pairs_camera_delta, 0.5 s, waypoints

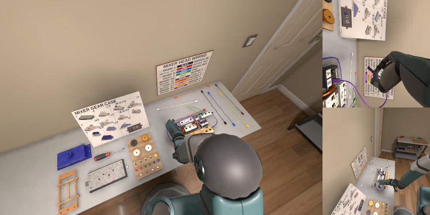R 88 95 768, 40 -21 89, -73 -67 17, 0, tips 18 41 107, 19 52 108, 6 45 63. Base. Head 82 58. Camera 930, 0 -53 -85

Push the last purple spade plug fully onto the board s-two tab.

position x=+71 y=+33 z=-21 rotation rx=+13.2 ry=+21.7 rz=-17.1 thumb thumb_x=+5 thumb_y=+27 thumb_z=-23 index index_x=+7 index_y=-25 index_z=-23 middle middle_x=+0 middle_y=+0 middle_z=+0
